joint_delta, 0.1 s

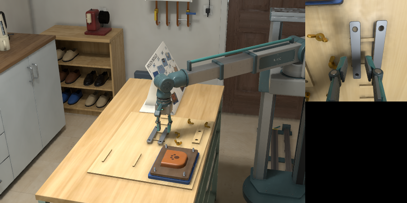R joints 50 88 161 152 0 -87 131, 544 -596 58, 1 0 -100, -3 -100 0, 36. Torso joints 676. Base. Camera 2163 -218 996, -87 -23 -43, -25 97 -2

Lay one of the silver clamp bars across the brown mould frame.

R498488501502494509498499 B500500500
